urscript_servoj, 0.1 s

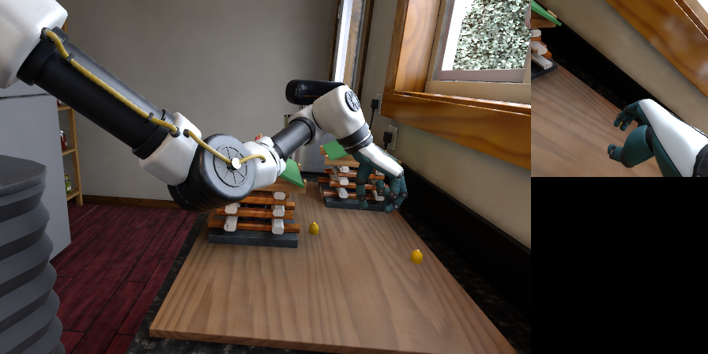R joints 33 36 69 -2 -85 58, 498 -605 118, 0 -1 -100, 29 -96 1, 32, tips 15 23 125, 23 70 125, 6 71 125, -10 40 66, -21 39 59. Torso joints 460. Base. Camera -240 -598 366, 91 30 -28, 33 -94 6
servoj([0.5750, 0.6257, 1.2043, -0.0311, -1.4921, 1.0067])
rq_move(170)
set_thumb([0.015, 0.023, 0.125])
set_index([0.023, 0.070, 0.125])
set_middle([0.006, 0.071, 0.125])
set_ring([-0.010, 0.040, 0.066])
set_little([-0.021, 0.039, 0.059])
set_torso([0.460])
set_base([0.000, 0.000, 0.0000])

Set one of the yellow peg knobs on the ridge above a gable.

servoj([0.5655, 0.6316, 1.2189, -0.0234, -1.4979, 1.0103])
set_thumb([0.015, 0.024, 0.125])
set_base([0.030, 0.003, -0.0366])
